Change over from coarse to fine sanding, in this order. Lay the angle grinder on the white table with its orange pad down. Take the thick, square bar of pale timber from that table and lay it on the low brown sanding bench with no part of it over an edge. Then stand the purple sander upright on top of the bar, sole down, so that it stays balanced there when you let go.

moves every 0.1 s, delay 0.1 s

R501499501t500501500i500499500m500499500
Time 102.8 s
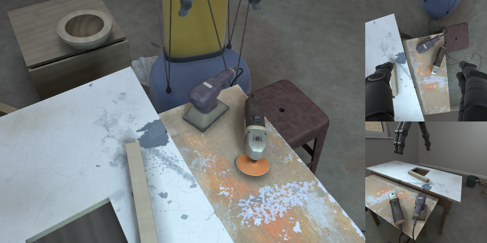C550 R522638460500600499598501522152t500408677i515590678m485590678e423520492

R503502501t500509500i500491500m500491500
R506507500499501500500t500512500i500488500m500488500
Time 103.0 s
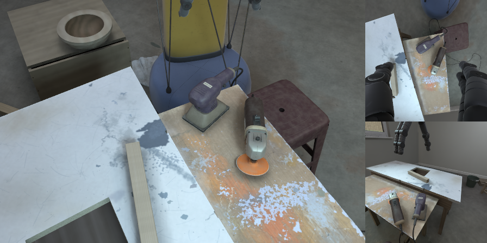C550 R523638460500600500598500522152t500411677i515587679m485587679e423521491

R512517498498503500500t500511500i500489500m500489500
R518528497496505499500t500509499i500490499m500490499
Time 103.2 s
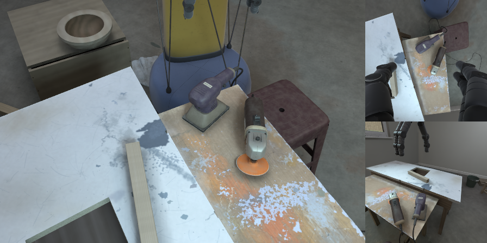C550 R525641459500600498598501520137t500420677i515578679m485578679e425523489

R524537496495507499500t500507500i500489500m500489500e521520481
R527543495495508499500t500506500i500489500m500489500e527523479
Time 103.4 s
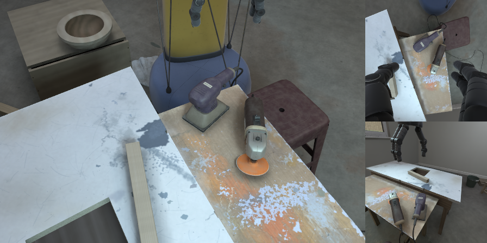C550 R529649458500600495599501515125t500424677i515572678m485572678e430526485

R528545494495508499500t500506500i500489500m500489500e530526478
R528546494494507499500t500507500i500489500m500489500e531528478
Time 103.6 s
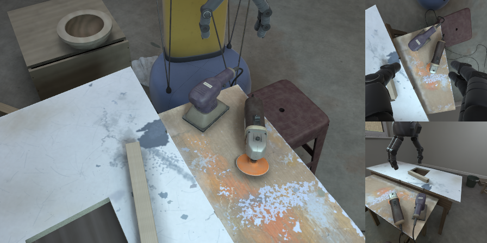C550 R535659456500600492600501509116t500428677i515566678m485566678e437531481

R528546495494507499500t500507500i500490500m500490500e533529479
R529546495494508499500t500508500i500496500m500496500e535531480
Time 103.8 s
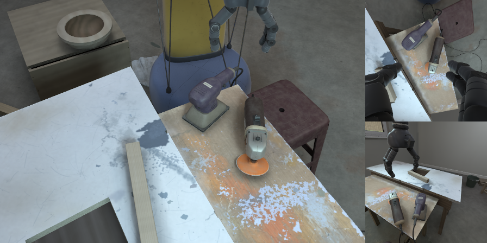C550 R541669454500599488600501504105t500432677i515559678m485559678e445537476

R527546494494508499500t500508500i500496500m500496500e536532482
R526547494494507500500t500509500e535534483
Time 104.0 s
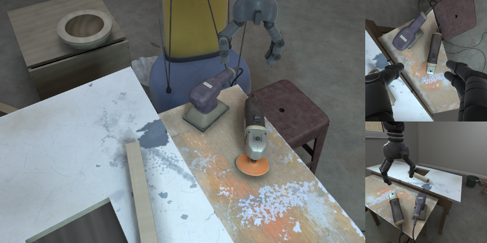C550 R547679453499599485600501498098t500437677i515558678m485558678e453543473

R522549493495506500500t500505500i500493500m500493500e533536485
R518550492496505500500t500500499i500499500m500499500e530537487
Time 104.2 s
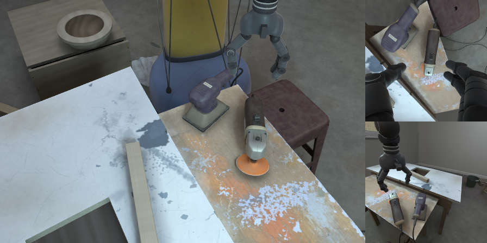C550 R552690451498598481600501493091t500442677i515555678m485555678e461550469

R513549492496504499500t500499500i500499500m500499500e523537489
R509547492t500512499i500492499m500492499e516538490
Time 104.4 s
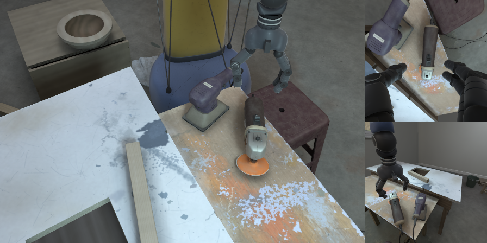C550 R555700449497598479600501490091t500440677i515554678m485554678e466558467

R504542492498501499500t500503500i500501500m500501500e510535492
R501534493e508527495
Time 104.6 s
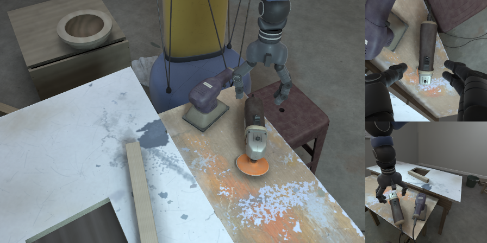C550 R556710447497598478599500490080t500448676i515550678m485550678e469564466

R500524496e501524496
R500514497499500500500i500503500m500503500e495522496
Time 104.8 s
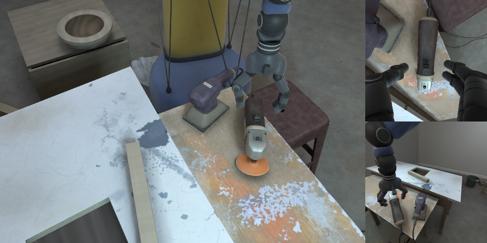C550 R556716445498598478599500490087t500444677i515554678m485554678e470569465

R499506499e494517497
Rt500499500e498508499
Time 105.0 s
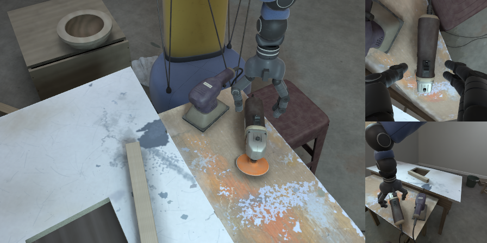C550 R556718445498597478599500489089t500444677i515555678m485555678e469572464

hold
R501498501
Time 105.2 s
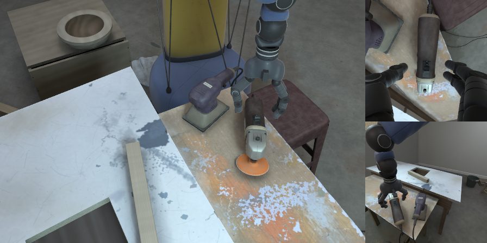C550 R556718445498597478599500489089t500443677i515555678m485555678e469573464

R501499501
hold
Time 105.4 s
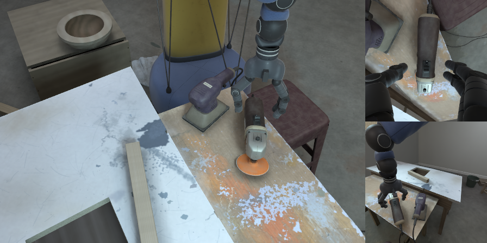C550 R556718445498597477599500489090t500443677i515555678m485555678e469573464

hold
R501498502
hold
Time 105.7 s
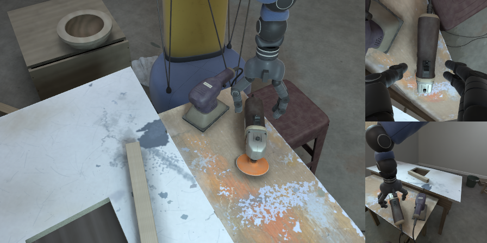C550 R556718445498597478599500489090t500443677i515555678m485555678e469573464

hold
hold
R501502500
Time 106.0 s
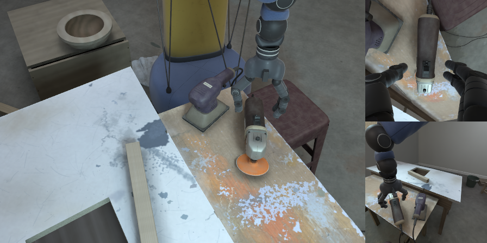C550 R556718445498597477599500489090t500443677i515555678m485555678e469572464

R500506499
R500513497
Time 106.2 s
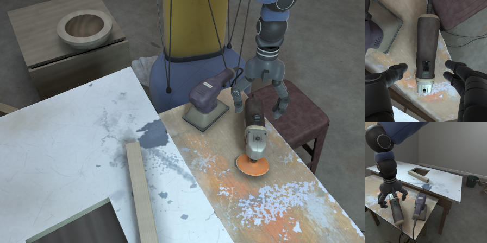C550 R556719445498597478599500489090t500443677i515555678m485555678e469574464

R500518495
R500523494e497529497
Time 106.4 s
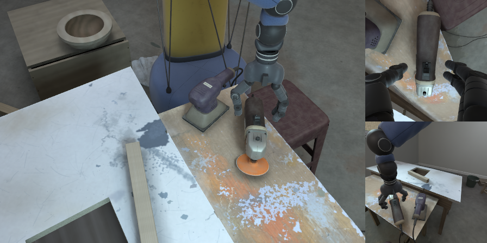C550 R556723443498597478599500489090t500443677i515555678m485555678e470577464

R499524494e494537497
R499522495
